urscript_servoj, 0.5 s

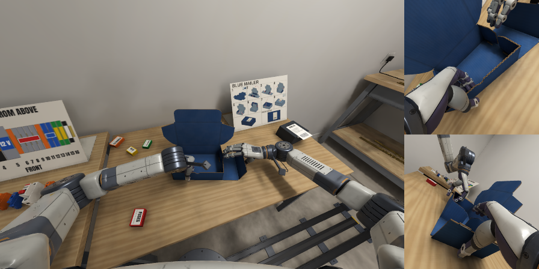R joints 37 51 -57 82 145 -58 -99, 508 -156 54, 6 64 -76, 7 76 65, 96, tips 15 -12 123, 21 106 124, 4 106 125, -12 107 121, -28 103 103. L joints 47 33 -70 120 33 -90 67, 436 57 48, -19 0 -98, -97 16 19, 26, tips 15 -26 124, 21 -67 125, 4 -67 125, -12 -68 122, -28 -70 109. Torso joints 681. Base. Head 0 45. Camera 132 0 615, 71 0 -71, 0 -100 0
servoj([0.6526, 0.8815, -0.9899, 1.4238, 2.5239, -1.0043, -1.7354]) # right
rq_move(0) # right
set_thumb([0.015, -0.012, 0.123]) # right
set_index([0.021, 0.106, 0.124]) # right
set_middle([0.004, 0.106, 0.125]) # right
set_ring([-0.012, 0.107, 0.121]) # right
set_little([-0.028, 0.103, 0.103]) # right
servoj([0.8205, 0.5723, -1.2269, 2.1026, 0.5698, -1.5713, 1.1609]) # left
rq_move(185) # left
set_thumb([0.015, -0.026, 0.124]) # left
set_index([0.021, -0.067, 0.125]) # left
set_middle([0.004, -0.067, 0.125]) # left
set_ring([-0.012, -0.068, 0.122]) # left
set_little([-0.028, -0.070, 0.109]) # left
set_torso([0.681])
set_base([0.000, 0.000, 0.0000])
set_head([-0.0013, 0.7856])

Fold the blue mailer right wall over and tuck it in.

servoj([0.6542, 0.8826, -0.9907, 1.4253, 2.5220, -1.0030, -1.7329]) # right
set_thumb([0.015, -0.013, 0.123]) # right
set_little([-0.028, 0.105, 0.103]) # right
servoj([0.8214, 0.5601, -1.2295, 2.0985, 0.5660, -1.5767, 1.1647]) # left
rq_move(212) # left
set_thumb([0.015, -0.032, 0.124]) # left
set_index([0.021, -0.063, 0.125]) # left
set_middle([0.004, -0.063, 0.125]) # left
set_ring([-0.012, -0.061, 0.122]) # left
set_little([-0.028, -0.063, 0.110]) # left
